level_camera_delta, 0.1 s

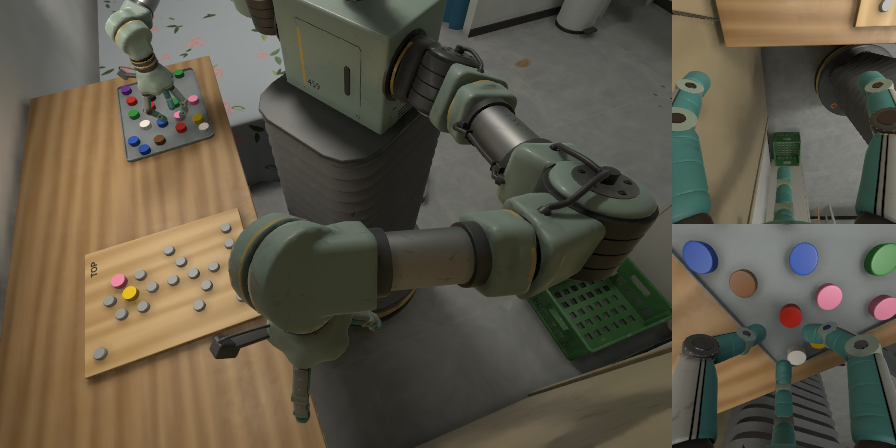R -500 713 832, 0 100 0, 67 0 75, 41, tips 0 -28 146, 24 14 146, -25 14 146. L -44 496 120, 0 100 0, -75 0 66, 142, tips 0 82 147, 71 -41 147, -71 -41 147. Base. Camera 1574, -3 85 53, 100 4 0

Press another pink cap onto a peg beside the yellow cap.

R504500574501518501500t500500500i500500499m500500500 L500500500 B500500500
